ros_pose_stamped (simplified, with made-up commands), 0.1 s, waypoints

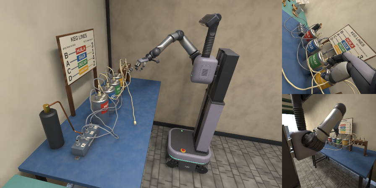R 569 101 286, 31 13 -94, 75 57 33, 19, tips 12 24 104, 20 55 106, 5 55 105, -8 34 55. Base. Camera 347 1298 726, 14 -87 -48, -98 -19 5
pose: {position: {x: 0.5692, y: 0.1007, z: 0.2860}, orientation: {x: 0.444, y: 0.880, z: 0.131, w: 0.110}}
gripper: {position: 0.0185}
thumb: {thumb_x: 0.0123, thumb_y: 0.0241, thumb_z: 0.1042}
index: {index_x: 0.0204, index_y: 0.0553, index_z: 0.1056}
middle: {middle_x: 0.0055, middle_y: 0.0551, middle_z: 0.1054}
ring: {ring_x: -0.0082, ring_y: 0.0335, ring_z: 0.0553}
base: {forward: 0.0000, left: 0.0000, turn_left: 0.000}

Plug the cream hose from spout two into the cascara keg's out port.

pose: {position: {x: 0.5209, y: 0.1730, z: 0.2740}, orientation: {x: 0.615, y: 0.787, z: 0.045, w: -0.010}}
gripper: {position: 0.0188}
thumb: {thumb_x: 0.0122, thumb_y: 0.0238, thumb_z: 0.1043}
middle: {middle_x: 0.0055, middle_y: 0.0547, middle_z: 0.1054}
ring: {ring_x: -0.0082, ring_y: 0.0335, ring_z: 0.0554}
base: {forward: -0.0005, left: 0.0001, turn_left: 0.000}
